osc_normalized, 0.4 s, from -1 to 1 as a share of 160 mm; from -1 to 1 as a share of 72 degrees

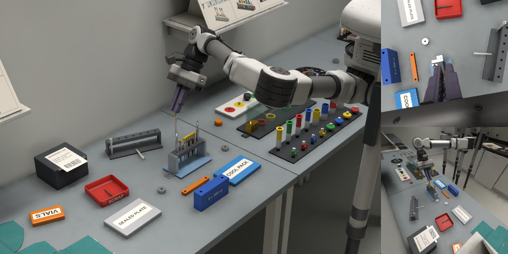R 660 348 207, 1 52 -85, 100 0 1, 6. Base. Camera -413 1424 1038, 59 -63 -51, -73 -68 0

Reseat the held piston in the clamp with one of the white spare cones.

[-0.092, 0.002, -0.188, 0.005, 0.005, 0.000, 1.00, 0.000, 0.000, 0.000]
